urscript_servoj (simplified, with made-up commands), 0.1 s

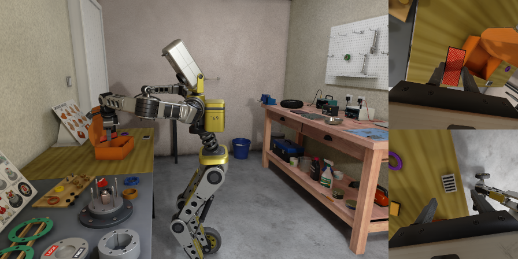R joints 114 67 -108 108 -80 92 -61, 409 -320 144, 0 0 -100, -98 -18 0, 80. L joints 116 60 -109 103 -69 70 -119, 470 228 173, 18 -33 -93, 33 -87 38, 41. Torso joints 386. Base. Camera -56 1434 514, 7 -97 -24, -100 -7 -1
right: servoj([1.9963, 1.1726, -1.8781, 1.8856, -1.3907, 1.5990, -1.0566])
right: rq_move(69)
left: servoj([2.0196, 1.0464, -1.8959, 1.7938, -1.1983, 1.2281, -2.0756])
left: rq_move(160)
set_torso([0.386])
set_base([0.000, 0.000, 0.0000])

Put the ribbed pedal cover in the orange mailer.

right: servoj([1.9975, 1.1834, -1.8783, 1.8899, -1.3929, 1.6023, -1.0536])
left: servoj([2.0097, 1.0206, -1.8885, 1.7854, -1.1942, 1.2229, -2.0771])
left: rq_move(199)
set_base([0.002, 0.000, 0.0130])
